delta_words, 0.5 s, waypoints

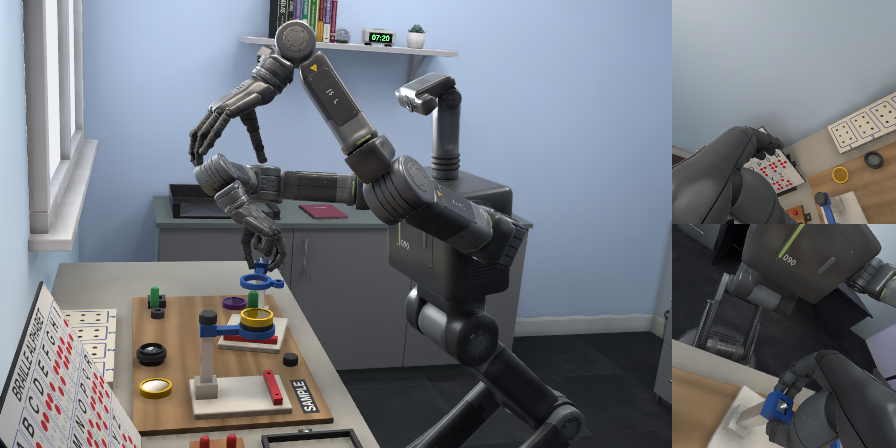R -126 510 1571, 1 100 -4, 100 -1 -4, 27, tips 15 25 125, 24 67 126, 6 67 125, -10 42 56, -22 42 51. L -167 226 1274, 0 100 0, 91 0 42, 96, tips 15 12 123, 21 -106 124, 4 -106 125, -13 -107 122, -28 -104 102. Base. Camera 669, 2 25 97, 100 -7 0

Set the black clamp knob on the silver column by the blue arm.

R right 3 up 41 near 8 cw 6 open 17t500491500i500510500m500509500r500498505l501498504 L right 0 B500500500
